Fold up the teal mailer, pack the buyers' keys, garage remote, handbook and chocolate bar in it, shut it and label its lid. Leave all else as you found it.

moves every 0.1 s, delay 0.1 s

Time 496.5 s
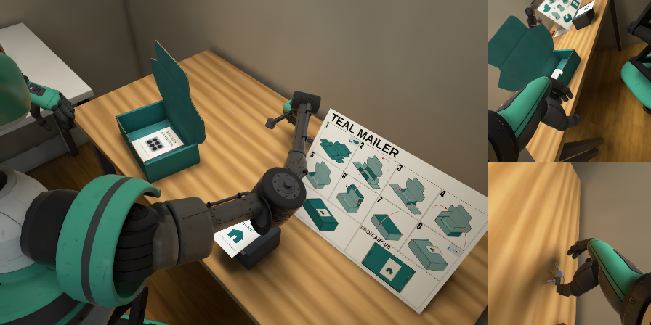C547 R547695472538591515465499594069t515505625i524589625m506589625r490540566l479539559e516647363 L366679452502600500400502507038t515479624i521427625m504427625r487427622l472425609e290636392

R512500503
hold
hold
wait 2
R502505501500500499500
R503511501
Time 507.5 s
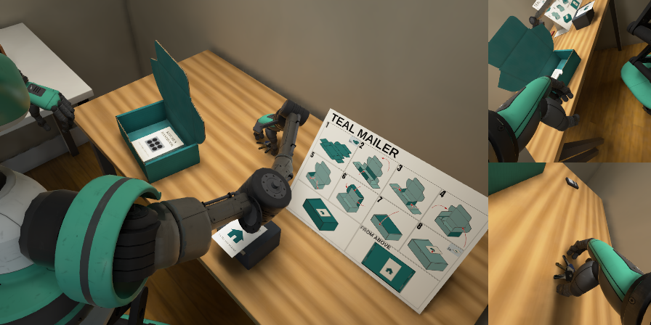C547 R519709467500600500452500588066t515506625i524587625m506586625r490540566l479539559e510653368 L366679452502600500400502507038t515479624i521427625m504427625r487427622l472425609e290636392

Rt500504500i500495500m500495500
Rt500504500i500495500m500495500
Ri500495500
Rt500504500i500495500m500495500
Rt500504500m500495500
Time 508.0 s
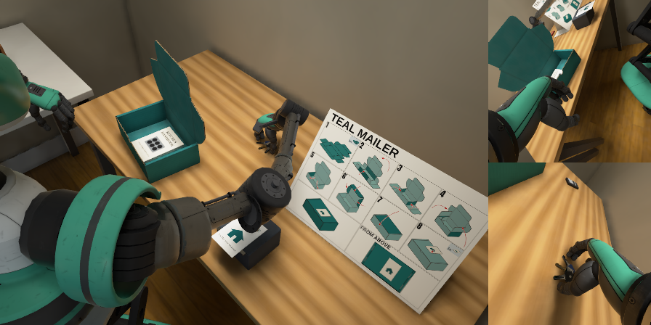C547 R519709467500600500452500588058t515509625i523583625m506582625r490540566l479539559e509653368 L366679452502600500400502507038t515479624i521427625m504427625r487427622l472425609e290636392

Rt500504500i500495500
Rt500505500m500495500
Rm500495500
Rt500504500
Rt500505500i500499500m500496500
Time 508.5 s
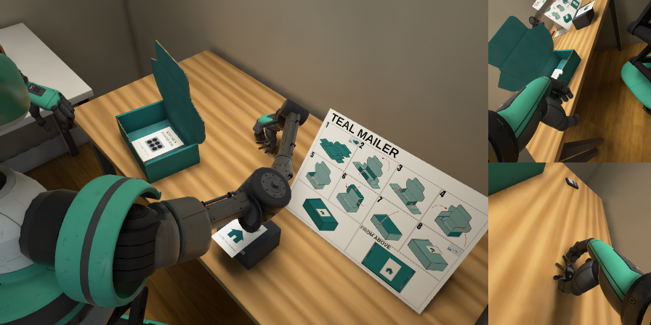C547 R519709467500600500452500588052t515512625i524582625m506576625r490540566l479539559e509653368 L366679452502600500400502507038t515479624i521427625m504427625r487427622l472425609e290636392

R501505498m500496500
Rt500505500m500496500
Rt500505500i500499500m500496500
Rm500495500
Rt500501500
Rm500495500
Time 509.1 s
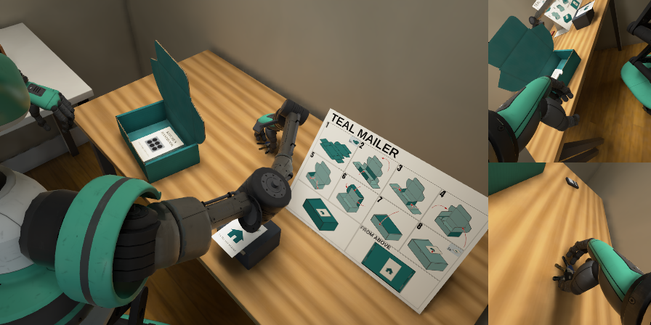C547 R519709467500600500452500588048t515514625i524582625m506570625r490540566l479539559e509653368 L366679452502600500400502507038t515479624i521427625m504427625r487427622l472425609e290636392

Rm500495500
Rm500495500
Ri500501500m500495500
Rt500501500m500494500
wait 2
Rt500501499m500494499
Rm500494499
hold
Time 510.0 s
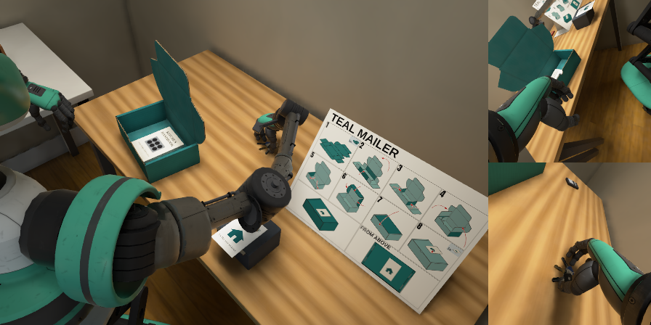C547 R519709467500600500452500588049t515511624i524583625m506568626r490540566l479539559e509653368 L366679452502600500400502507038t515479624i521427625m504427625r487427622l472425609e290636392

Rt500502500m500494500
hold
hold
Rm500494499
Rt500502500m500493499
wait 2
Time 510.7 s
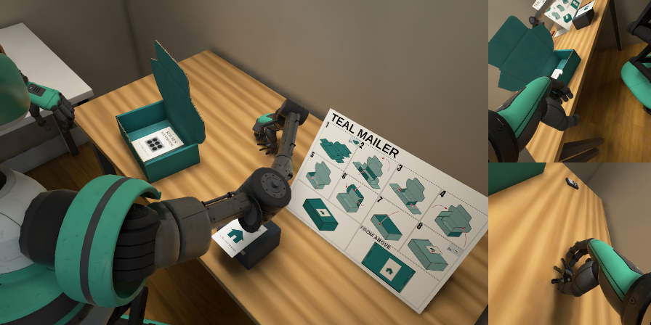C547 R519709467500600500452500588050t515508624i524583625m507564626r490540566l479539559e510653368 L366679452502600500400502507038t515479624i521427625m504427625r487427622l472425609e290636392

Rt500504500i500499500m500499499
Rt501515500i500494500m499494498r500500499l500500499
Rt501527496i499488499m499489495r500500497l500500497
Rt502534494i499484498m499485494
Rt502531494i499489498m499483493r500500497
Rt502529493i499492498m499481493r500500497l501501498
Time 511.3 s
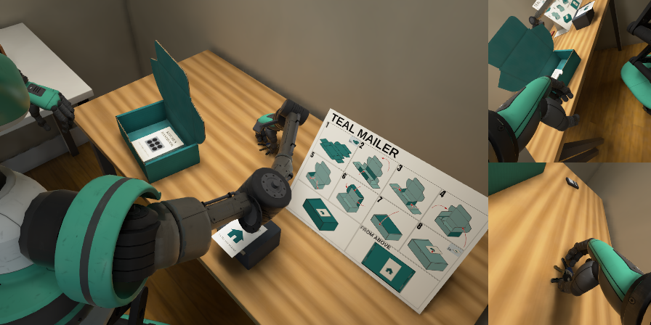C547 R519708467501600500452500588038t515515624i523572624m506565626r490540563l479539557e510653368 L366679452502600500400502507038t515479624i521427625m504427625r487427622l472425609e290636392

Rt502530493m499479492l501501498
Ri500497500r500500497l501501498
Rr500500497l500500498
hold
R499507499r499501497l500500498
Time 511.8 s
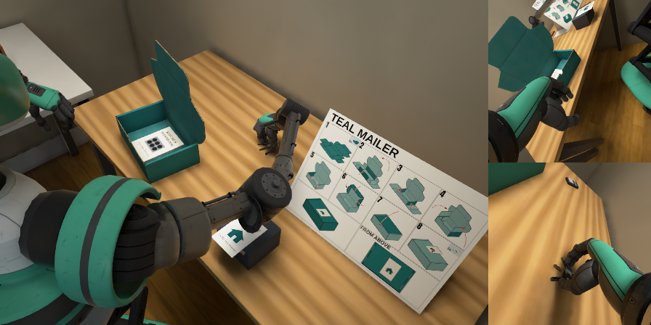C547 R520708466501600500452500588033t516517624i522564623m507566627r491540559l479540554e510653368 L366679452502600500400502507038t515479624i521427625m504427625r487427622l472425609e290636392

R499503499
R499498499
R498490497r500501499l500501499
R498481494e511492489
R495475483
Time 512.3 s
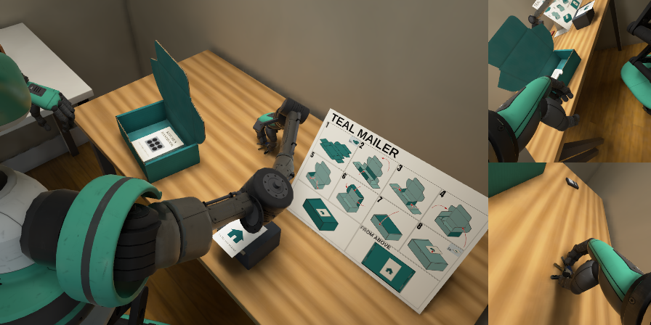C547 R519707466501600499452501588030t518520624i523564623m507568629r490541557l479540552e511652367 L366679452502600499400502507038t515479624i521427625m504427625r487427622l472425609e290636392

R492474471500501501500t500514495i500492498m499487496r500502499l500501499
R488476460t500509497m499491499
R489482464500501501500t497488506i501503502m501506506r500498510l501498508
R494491480t497486507i501504503m501509506
Rt497490506i501503503
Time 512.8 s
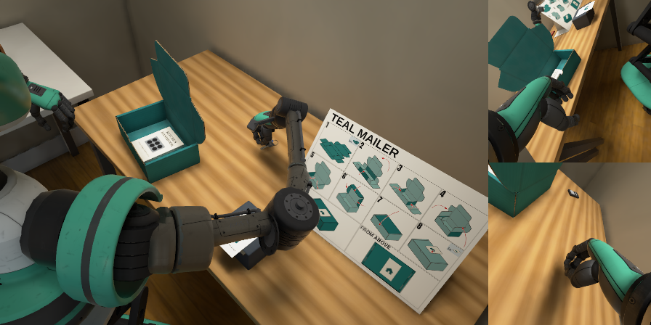C547 R515695452501600500453501589000t518547618i523559623m506541620r490542557l478541552e522648350 L366679452502600500400502507038t515479624i521427625m504427625r487427622l472425609e290636392

Rt498498503i500498501
R500500500500500500500t499503501i500496500l500500501
Rt500505500i500495500
Rt500499500i500497500m500508500
R500500501t500492500i500504500m500513500
